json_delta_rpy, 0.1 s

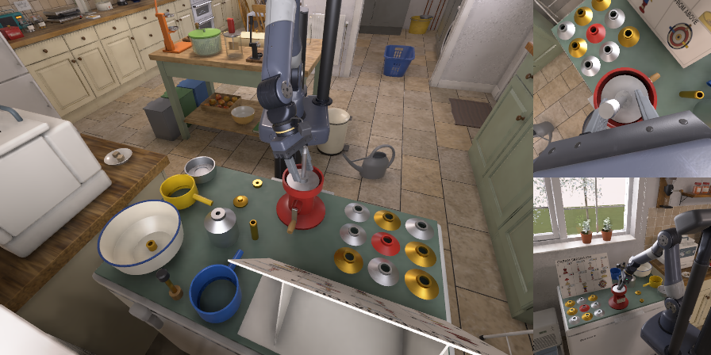R 480 74 177, 25 35 -90, 82 -58 0, 47. Base. Camera 991 58 645, -71 -12 -69, -12 99 -5

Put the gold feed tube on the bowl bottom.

{"arm": {"position": {"x": 0.2, "y": 0.2, "z": 18.9}}}
